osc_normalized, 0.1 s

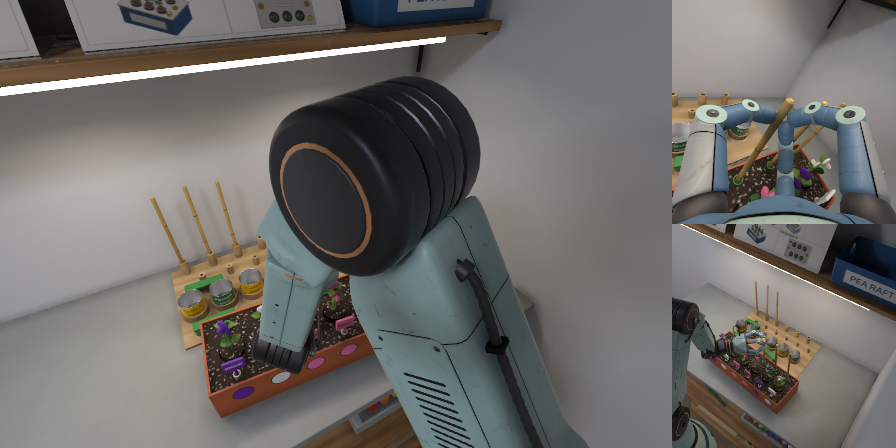R 494 -51 1134, 75 -66 -4, -66 -75 -3, 10, tips 0 -18 132, 11 7 130, -6 6 132. Base. Camera 45 169 1574, 68 -37 -63, -48 -88 0

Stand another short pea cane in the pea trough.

[0.000, 0.000, 0.000, 0.000, 0.000, 0.000, 0.78, 0.000, 0.006, 0.000, 0.000, 0.000, 0.000, -0.021, 0.007, -0.001, 0.000, 0.000, 0.000]
